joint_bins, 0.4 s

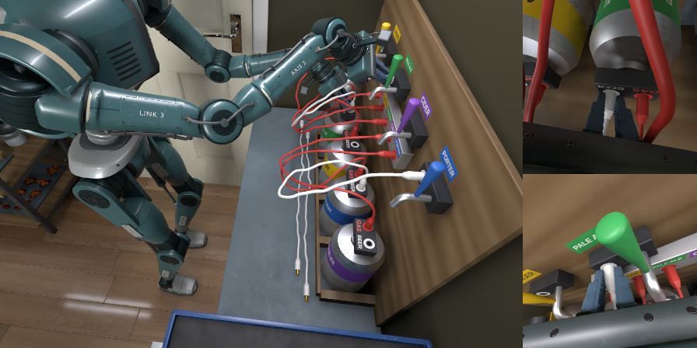R joints 67 -13 -42 53 9 -63 -123, 705 97 432, 80 22 -56, 0 -93 -36, 14. L joints 34 11 -9 76 23 -61 -11, 673 216 248, 71 -20 -67, 28 96 1, 14. Torso joints 480. Base. Camera 454 -582 839, -5 63 -78, 99 10 2

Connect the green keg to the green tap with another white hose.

128 128 128 129 127 128 128 65 127 128 128 128 128 130 128 66 128 128 128 128
